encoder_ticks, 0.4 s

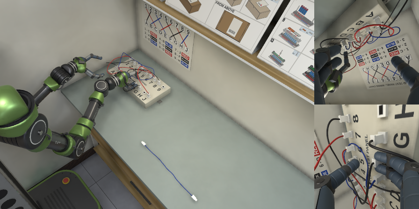R joints -32 19 81 102 34 74, 721 47 83, 78 0 -62, -62 0 -78, 25, tips 0 -21 145, 12 21 145, -12 21 145. L joints 3 -11 122 154 24 77, 606 222 141, 86 -31 -40, 49 74 46, 86, tips 0 52 145, 12 -51 146, -12 -51 147. Torso joints 544. Base. Camera 56 -903 1218, 43 49 -76, 75 -66 0
1678,2261,2974,3214,2431,2891,25,0,-21,145,12,21,145,-12,21,145,2086,1925,3435,3797,2322,2919,86,0,52,145,12,-51,146,-12,-51,147,544,0,0,2048

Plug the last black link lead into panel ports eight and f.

1676,2256,2996,3233,2438,2865,106,0,-53,146,12,72,143,-12,72,143,2086,1925,3436,3798,2322,2918,86,0,52,145,12,-52,146,-12,-52,146,544,0,0,2048
